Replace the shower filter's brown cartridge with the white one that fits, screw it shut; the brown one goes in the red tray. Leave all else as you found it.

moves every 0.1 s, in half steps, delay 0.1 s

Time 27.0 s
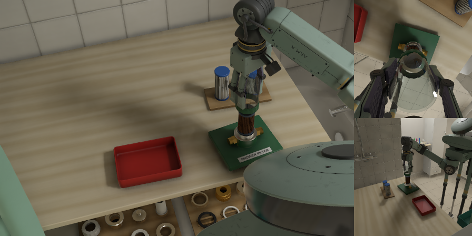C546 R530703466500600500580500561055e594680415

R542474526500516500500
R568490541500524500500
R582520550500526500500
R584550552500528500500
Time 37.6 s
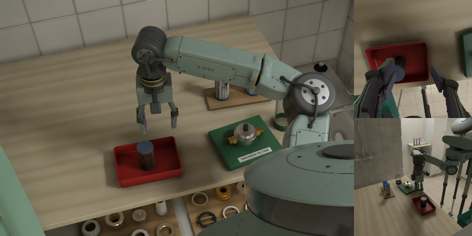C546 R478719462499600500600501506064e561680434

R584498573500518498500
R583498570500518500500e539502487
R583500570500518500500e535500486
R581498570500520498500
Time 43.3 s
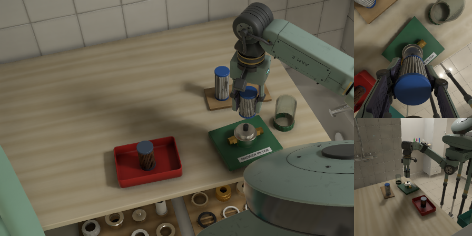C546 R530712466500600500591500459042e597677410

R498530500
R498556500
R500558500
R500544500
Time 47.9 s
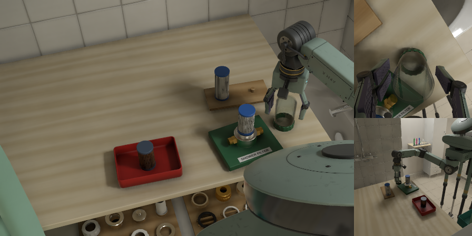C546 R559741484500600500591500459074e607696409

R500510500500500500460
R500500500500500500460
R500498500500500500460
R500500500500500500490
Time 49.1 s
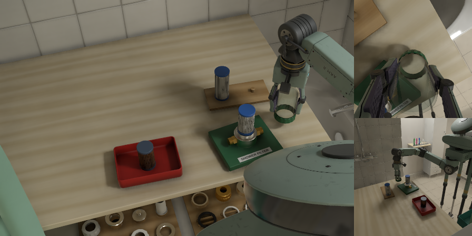C546 R559728484500600500595500469054e605690409

R480400488500454500500
R469406480500452500500
R454412473500450500500
R447428468500452498500
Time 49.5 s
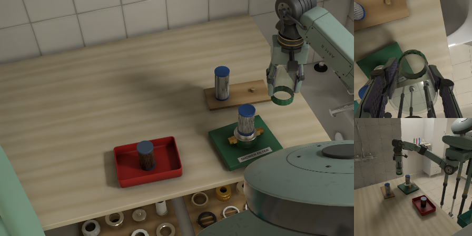C546 R553709480500600500600500503054e600682411

R443450467500458500500e477472506
R456472474498472500500
R478488488498488500500
R494498497
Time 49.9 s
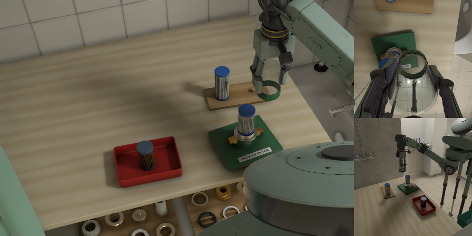C546 R544701474501600500597499524054e596678412

R502502500500500502500
hold
R491500494500494500500
R472500485500484500500
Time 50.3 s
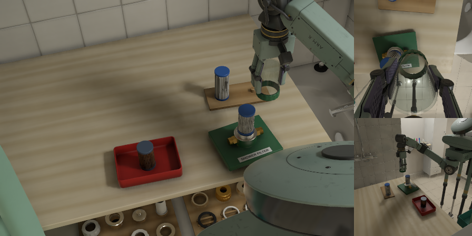C546 R543701474500600500597500526054e596679412

R460502476500474500500
R458504474500468500500
R460508474500464500500
R460514476500464500500
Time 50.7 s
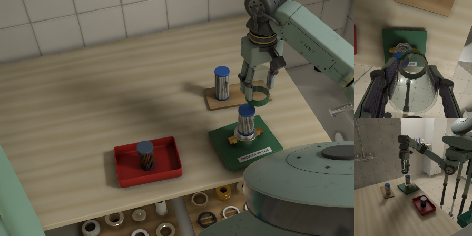C546 R535702469500600500589500546054e595680414

R469526482500466500500
R482538488500470500500
R493550495500478502500
R498560500
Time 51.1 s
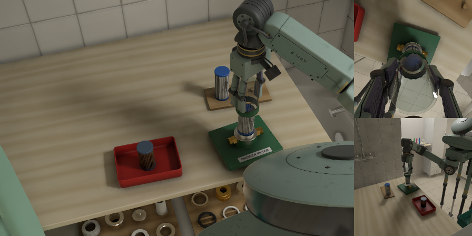C546 R530710466500600500577500564054e596685416

R500566500e518518493
R500566500e517498483
R500556498e513498486
R502542500500500500500
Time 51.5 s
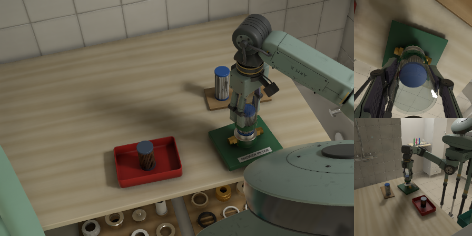C546 R530723466500600500576500565054e599688414

R500528500
R500520500
R500512500
hold
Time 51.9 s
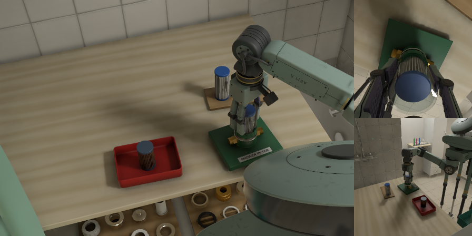C546 R530728466500600500576500565054e600690414

R500502500
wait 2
R500502500500546500500
R500504500500590500500
R500504500500612500500
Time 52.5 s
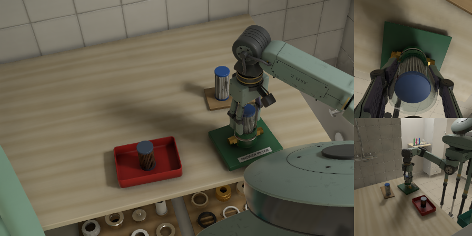C546 R530728466500600500592500539054e600687413

R500504500500614500500
R500504500500614500500e493456480
R500504500500614500500e498478489
R500504502500612500500e499490496
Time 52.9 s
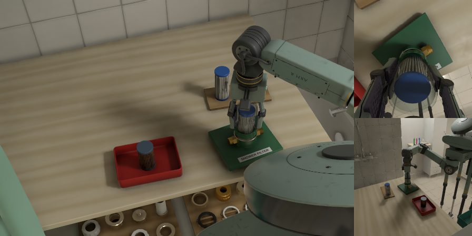C546 R530728466500600500591500459054e599680409

R502504502500614500500e502504500
R502504502500612500500e500498498
R502504500500614500500e502506502
R502504500500614500500
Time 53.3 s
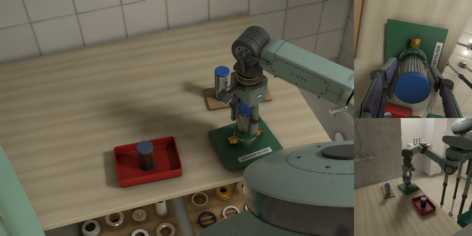C546 R530728466500600500532500405054e599680409

R502504500500612500500e502504500
R502504500500614500500e502508502
R502504500500616500500e503514505
R502504500500614500500e500502500
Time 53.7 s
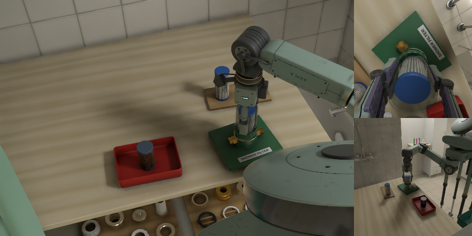C546 R530728466500600500453500412054e599681410

R502504500500614500500e502504500
R502504500500614500500e502500498
R502504500500612500500e502504500
R502504498500614500500
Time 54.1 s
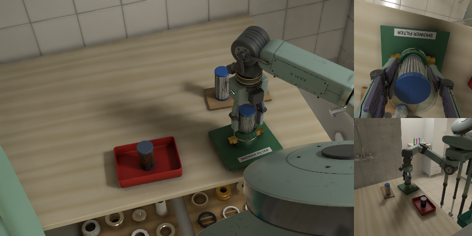C546 R530728466500600500404500473054e599681410

R502504498500616500500e502500498
R502504498500612500500e504508501
R502504498500612502500e504512503
R502504498500614502500e502502498
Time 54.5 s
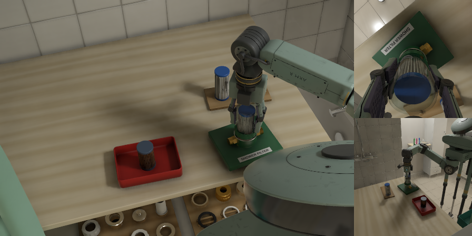C546 R530728466501600500415500552054e599680410

R502504498500614502500e504506501
R500504498500614502500e502502498
R500504498500612502500e504506499
R500504498500612500500
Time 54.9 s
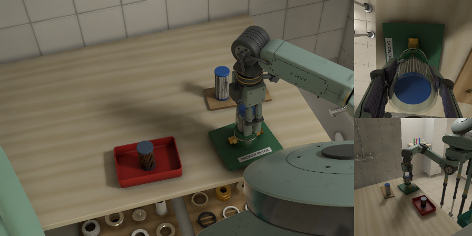C546 R530728466500600500480500598054e599681410

R500504498500606500500e499476486
R500504498500568500500
R500504500500526500500
hold
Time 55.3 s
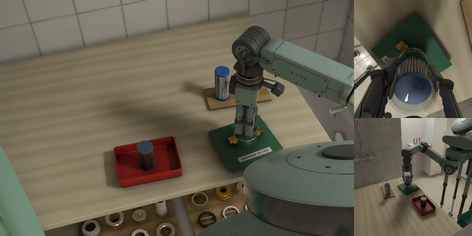C546 R530728466500600500530500595054e599677408

hold
R500502500500494500511
R500500500500480500500
R500498500500446500500
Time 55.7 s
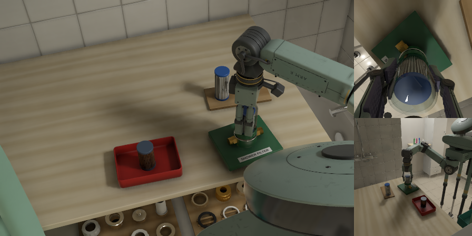C546 R530729466500600500525500597062e599677408

R500498500500412500500
R500500500500394500500
R500500500500388500500e507546520
R500500500500390500500
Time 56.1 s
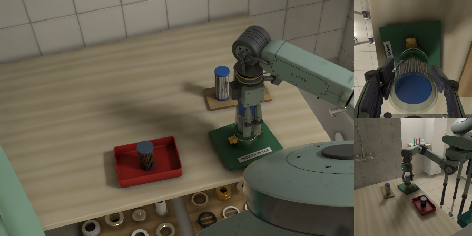C546 R530728466500600500456500590065e600685411

R500502500500388500500
R500500500500390500500e502506502
R500500500500390500500
R500500500502388500500e501492496
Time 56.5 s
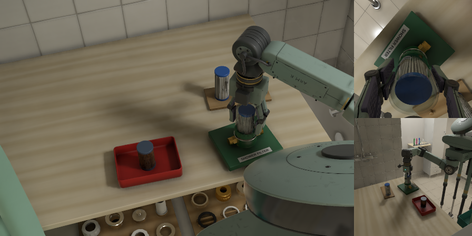C546 R530728466500600500404500529065e600689414

R500502500500390500500
R500500500500388500500e501494496
R498500500500390500500e500498498
R500498500500392500500e500500500
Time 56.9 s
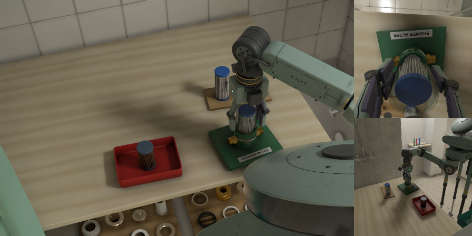C546 R530728466500600500412500452065e600689413

R500500500500388500500e500496498
R500502500500388500500
R500500498500390500500e500498498
R500500500500390500500
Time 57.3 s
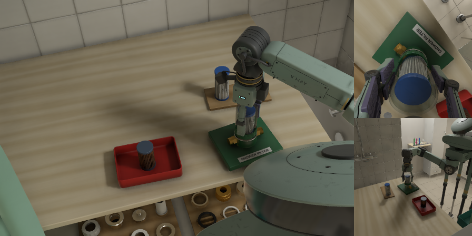C546 R530729466500600500474500403065e600689413

R502498500500388500500e500496498
R500500500500392500500e500496498
R500500500500390500500e500500500
R500502500500388500500e500500500
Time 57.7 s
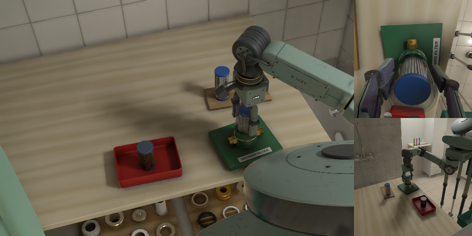C546 R530728466500600500552500414065e600689413

R500500502500396500460
R500500500500430500460
R500500500500474500460
R500500500500536500460
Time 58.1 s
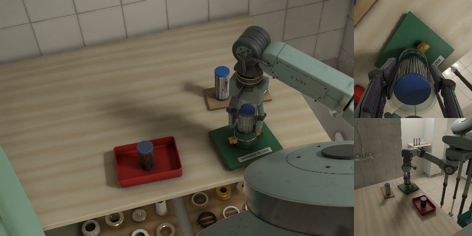C546 R530728466500600500587500450055e600691414

R500500498500586500490e501468484
R500500500500612500490
R500502500500614500490
R500502500500616500500
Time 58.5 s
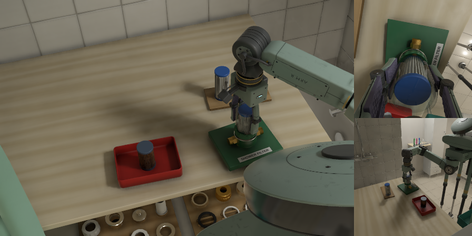C546 R530728466500600500534500406054e600684411

R500502500500616500500e498480491
R500502500500614500500e497488495
R500502500500614500500e498500502
R500502500500612500500e498496500
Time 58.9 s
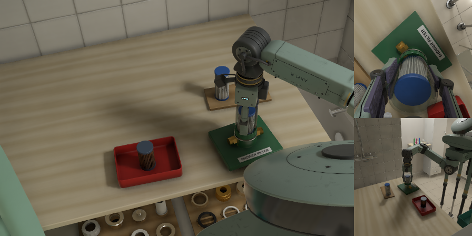C546 R530728466500600500453500412054e600681409

R500502500500616500500e500504502
R500502500498616500500e498496500
R502502500498616500500e500504502
R502502500500614500500e500496498
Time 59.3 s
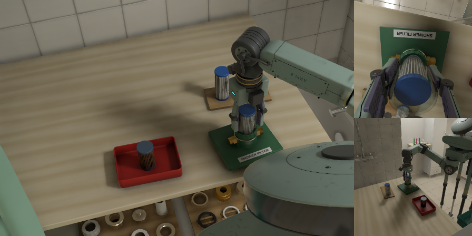C546 R530729466500600500403500475054e599680409

R502502500500616500500e502506502
R502502500500614500500e502504502
R502502500500616500500e502508502
R502502500500614500500e500500498
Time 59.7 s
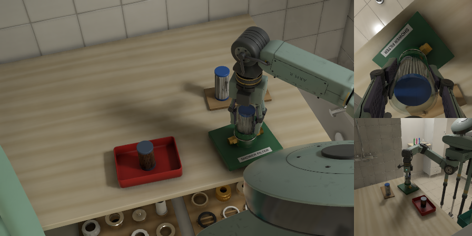C546 R530729466500600500417500556054e599681410

R502502500500614500500e502504500
R502502500500614500500e502498498
R502502500500614500500e502502500
R502502500500614500500
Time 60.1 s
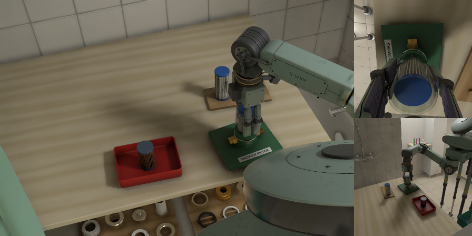C546 R530729466500600500485500599054e599680410

R502502500500610500500e497476485
R502502498500568500500
R502500498500528500500
hold
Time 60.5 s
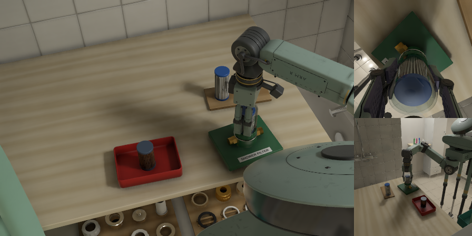C546 R530729466500600500536500593054e598677408

hold
R500500500500500500500
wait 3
R502500498500492500511
R502500498500480500500
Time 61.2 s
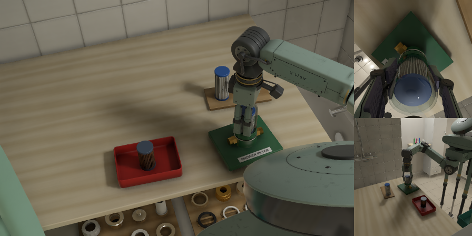C546 R530729466500600500535500594055e598677408

R502500498500446500500
R500500500500410500500
R498500502500390500500
R500500502500388500500
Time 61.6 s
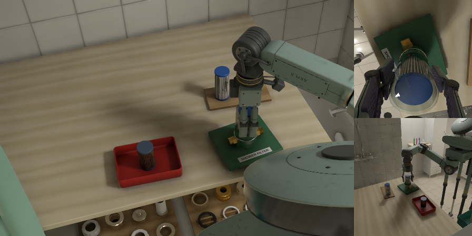C546 R530729466500600500480500598065e600682410

R500500500500386500500e507548520
R500500500500388500500
R500502500500386500500e501514506
R500502500500386500500e500500500
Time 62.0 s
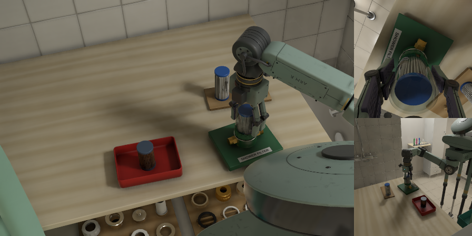C546 R530729466500600500415500552065e600690414

R500500498500386500500e501490494
R500500500500386500500
R500500500500386500500e500498498
R500500500500388500500e500496498
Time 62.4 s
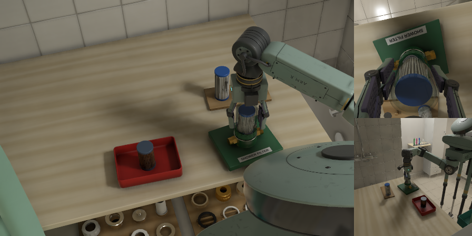C546 R530729466500600500404500473065e600689413

R500498500500388500500e502502500
R500500500500386500500e502500498
R500502500500386500500
R500500500500386500500e501496496
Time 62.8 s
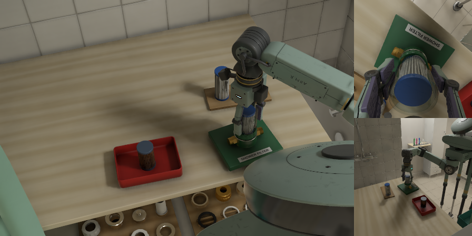C546 R530729466500600500455500411065e600690414

R500500500500388500500e500498498
R502498500500386500500e501488494
R500500500500386500500
R500500500500388500500e500500500
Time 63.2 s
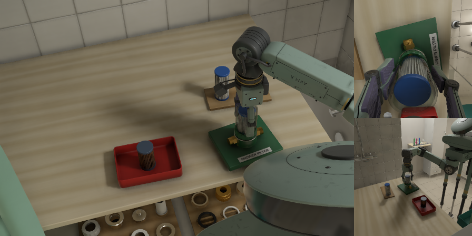C546 R530729466500600500534500406065e600689413

R498502500500388500500e500498498
R500500500500396500460
R500500500500426500460e502508502
R500500502500472500460e501492496
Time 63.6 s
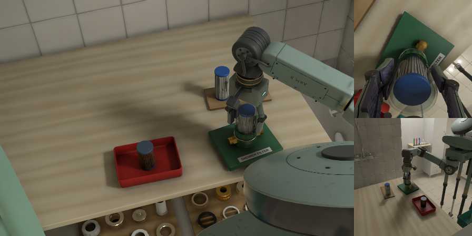C546 R530729466500600500587500450061e600690414

R500500500500534500460
R500500500500580500460
R500500500500600500490
R500500500500604500490
